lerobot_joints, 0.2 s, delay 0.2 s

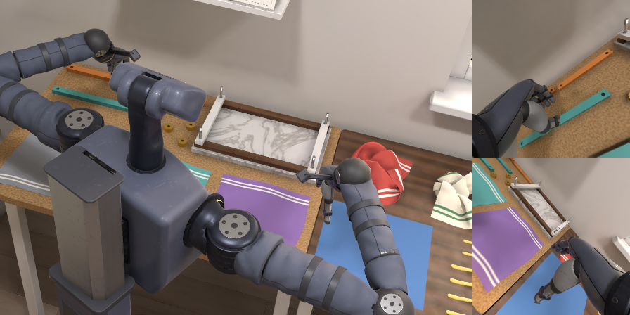R joints 95 83 -80 133 -86 64 -170, 405 -245 932, 0 0 -100, 74 67 0, 96, tips 15 -12 123, 21 106 124, 4 106 125, -13 107 122, -28 104 102. L joints 94 100 -90 122 65 -68 49, 428 483 885, 0 0 -100, -92 -39 0, 28, tips 15 -25 124, 21 -68 125, 4 -68 125, -13 -69 121, -28 -71 110. Torso joints 559. Base. Camera -675 -733 2144, 59 42 -69, 63 -77 8
{"right_j1.pos": 94.8, "right_j2.pos": 82.7, "right_j3.pos": -80.2, "right_j4.pos": 132.8, "right_j5.pos": -85.6, "right_j6.pos": 63.8, "right_j7.pos": -169.9, "right_grip.pos": 100, "right_thumb_x.pos": 15.0, "right_thumb_y.pos": -12.0, "right_thumb_z.pos": 123.1, "right_index_x.pos": 21.1, "right_index_y.pos": 105.6, "right_index_z.pos": 124.2, "right_middle_x.pos": 4.0, "right_middle_y.pos": 106.3, "right_middle_z.pos": 125.3, "right_ring_x.pos": -12.5, "right_ring_y.pos": 106.7, "right_ring_z.pos": 121.6, "right_little_x.pos": -28.1, "right_little_y.pos": 104.4, "right_little_z.pos": 102.2, "left_j1.pos": 94.1, "left_j2.pos": 100.5, "left_j3.pos": -89.8, "left_j4.pos": 122.2, "left_j5.pos": 64.6, "left_j6.pos": -67.9, "left_j7.pos": 49.0, "left_grip.pos": 29, "left_thumb_x.pos": 14.8, "left_thumb_y.pos": -25.3, "left_thumb_z.pos": 124.4, "left_index_x.pos": 21.3, "left_index_y.pos": -68.4, "left_index_z.pos": 125.1, "left_middle_x.pos": 3.7, "left_middle_y.pos": -68.3, "left_middle_z.pos": 125.1, "left_ring_x.pos": -12.7, "left_ring_y.pos": -68.7, "left_ring_z.pos": 121.3, "left_little_x.pos": -28.0, "left_little_y.pos": -71.3, "left_little_z.pos": 109.6, "t1.pos": 559.4, "forward.pos": 0.0, "left.pos": 0.0, "turn_left.pos": 0.0}

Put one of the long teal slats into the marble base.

{"right_j1.pos": 94.8, "right_j2.pos": 82.8, "right_j3.pos": -80.3, "right_j4.pos": 132.8, "right_j5.pos": -85.7, "right_j6.pos": 63.7, "right_j7.pos": -170.0, "right_grip.pos": 100, "right_thumb_x.pos": 14.9, "right_thumb_y.pos": -12.0, "right_thumb_z.pos": 123.1, "right_index_x.pos": 21.1, "right_index_y.pos": 105.6, "right_index_z.pos": 124.3, "right_middle_x.pos": 3.9, "right_middle_y.pos": 106.3, "right_middle_z.pos": 125.3, "right_ring_x.pos": -12.6, "right_ring_y.pos": 106.7, "right_ring_z.pos": 121.6, "right_little_x.pos": -28.2, "right_little_y.pos": 104.3, "right_little_z.pos": 102.2, "left_j1.pos": 89.1, "left_j2.pos": 104.9, "left_j3.pos": -95.5, "left_j4.pos": 118.8, "left_j5.pos": 61.2, "left_j6.pos": -56.2, "left_j7.pos": 46.6, "left_grip.pos": 29, "left_thumb_x.pos": 14.8, "left_thumb_y.pos": -25.0, "left_thumb_z.pos": 124.4, "left_index_x.pos": 21.4, "left_index_y.pos": -68.4, "left_index_z.pos": 125.1, "left_middle_x.pos": 3.7, "left_middle_y.pos": -68.4, "left_middle_z.pos": 125.1, "left_ring_x.pos": -12.6, "left_ring_y.pos": -68.8, "left_ring_z.pos": 121.3, "left_little_x.pos": -27.5, "left_little_y.pos": -70.8, "left_little_z.pos": 109.6, "t1.pos": 559.7, "forward.pos": 0.0, "left.pos": 0.0, "turn_left.pos": 0.0}
